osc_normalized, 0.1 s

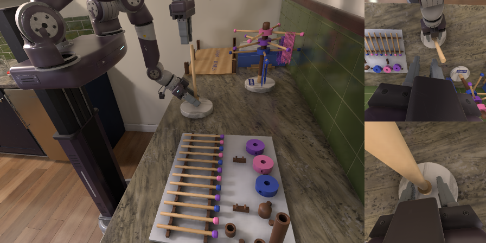R 437 73 54, 70 12 -71, 16 -99 0, 50. L 425 27 329, 0 0 -100, 23 97 0, 26. Base. Camera 537 -739 508, -18 80 -57, 98 14 -11

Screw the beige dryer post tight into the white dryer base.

[-0.001, 0.001, 0.000, -0.003, 0.000, 0.132, -0.06, 0.000, -0.003, 0.000, 0.000, 0.000, 0.000, 0.45, 0.000, 0.000, 0.000]
